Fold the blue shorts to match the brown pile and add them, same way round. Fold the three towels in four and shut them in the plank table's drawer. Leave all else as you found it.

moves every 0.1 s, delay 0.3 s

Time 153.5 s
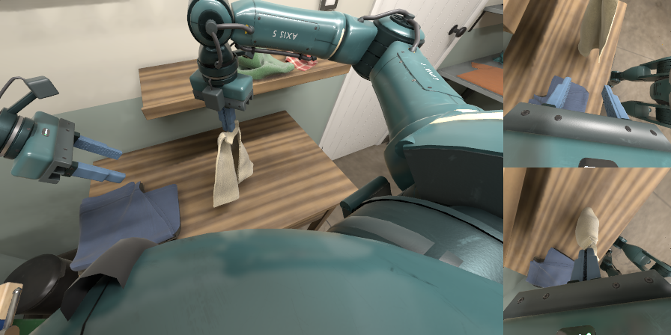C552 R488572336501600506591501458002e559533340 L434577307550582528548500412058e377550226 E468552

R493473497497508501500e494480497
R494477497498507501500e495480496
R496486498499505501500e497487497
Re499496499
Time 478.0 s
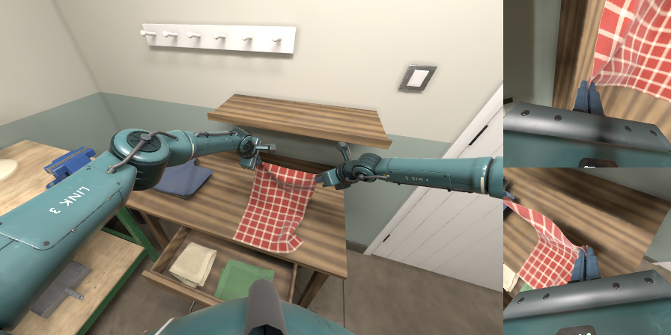C541 R565624375475577559592500539002e611546286 L507624399529581551473558423002e453553312 E503540

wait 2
R500498501 L500497501501500499500
R500495502 L500495502
R500493504 L501493503502500499500
R501493504 L501492504
R501492504501500500500 L501492504
R502492504 L501492504502500500500
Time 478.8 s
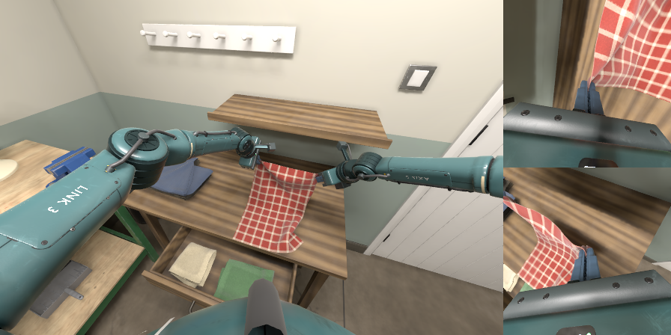C541 R565623376475577559592500539002e611545287 L507622399529580552474559424002e452552312 E503540

R501491504501500500500 L502491504502500499500
R502491504 L502491504502500499500
R501492504501499501500 L501492504
R501492504 L501492504502500499500
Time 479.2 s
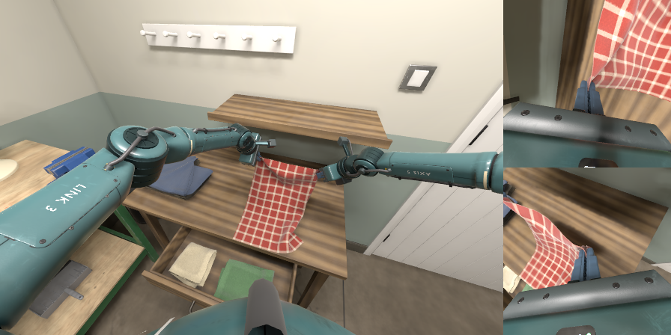C541 R566620378475576560592500539002e611544286 L508619401530579554474561425002e453551312 E503540

R501493503501500500500 L501492504
R500494503 L501494503
L501497502501500500500
R500499501
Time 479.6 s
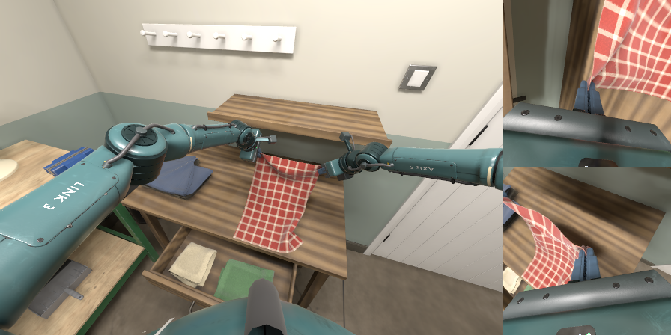C541 R566616379474575561592500539002e612543286 L508615403531577556475563426002e452550312 E503540

hold
hold
hold
hold
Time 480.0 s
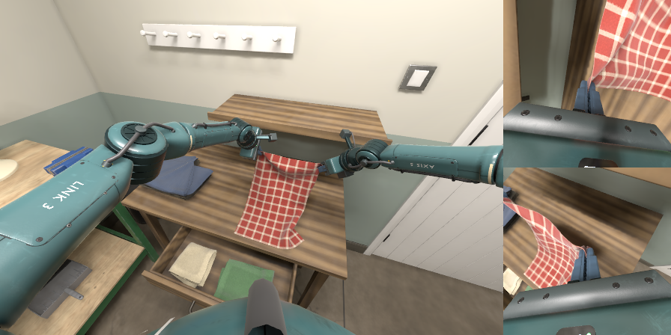C541 R566615380475575561592499539002e612542286 L508614403531577556475563427002e453549312 E503540

hold
R499495497500501500500 L499495497499500500500
R499490495500502500500e502491498 L498490495498500500500
R498487493500503500500e503488496 L498487493498500501500e495483501
R498486492499503500500e504489495 L498487492498500501500
R499486492499504500500 L497486492498500501500
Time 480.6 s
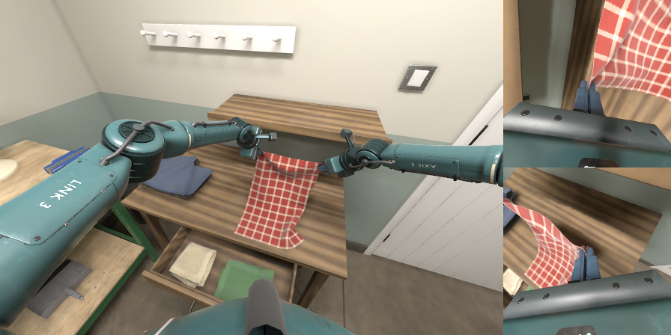C541 R566613379475575562593500538002e612541286 L508612402530578555475562426002e451547312 E503540

R499485491499504500500 L497485490497500501500
R497483489500504500500 L497484489497500501500
R497482488500504500500 L497483488497500501500
R497483487499505500500 L497483487497500501500
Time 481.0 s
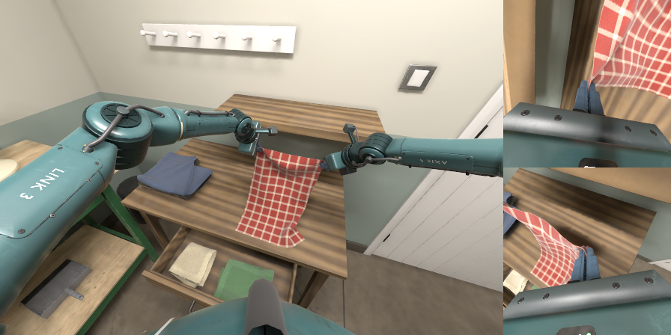C541 R566607375479576562595500532002e614537283 L507606399529580553474559424002e448540312 E503540

R497482487499505500500 L497483486496500501500
R497482486499505500500 L497483485496500501500
R496481485499506500500 L496482484496500502500e492480496
R496481482499508500500e503488493 L496482482495500502500e493479496
